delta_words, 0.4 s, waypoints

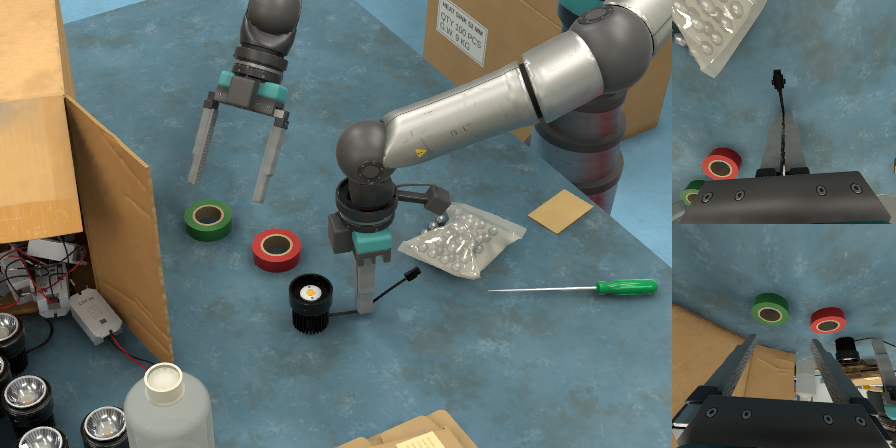R -123 927 1088, -25 75 -62, 93 0 -37, 79. L 50 977 936, 1 100 0, 22 0 -98, 2. Camera 1000, 1 67 74, 100 -2 0

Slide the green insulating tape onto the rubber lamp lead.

R left 22 up 1 away 13 cw 3 L right 0 close 2
